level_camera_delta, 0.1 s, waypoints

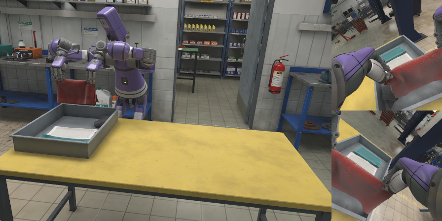R -622 373 1539, -2 100 0, -10 0 -99, 2, tips 13 34 125, 21 50 126, 5 51 126, -13 49 122. L -440 375 1518, -16 99 2, 10 0 99, 0, tips 19 -34 124, 21 -51 126, 3 -48 125, -13 -47 121. Base. Camera 1453, 2 33 94, 100 -5 0

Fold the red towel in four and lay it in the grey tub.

R500501498501499500498t508544475i496473485m500484491r501500499 L501500498500500500501t502456475i496529484m502511493r500500500 B501500501
